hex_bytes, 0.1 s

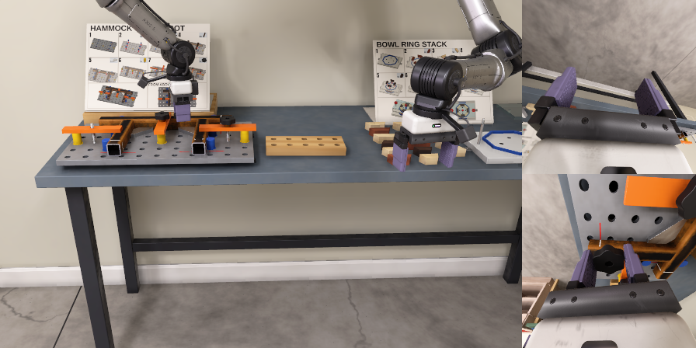R -222 452 1322, 0 100 0, -27 0 96, 45. L 334 414 918, 0 100 0, -98 0 -20, 94. Base. Camera 593, 0 44 90, 100 0 0

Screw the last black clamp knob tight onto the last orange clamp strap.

9088857FC80580676CA0E800800800800800800000800800800
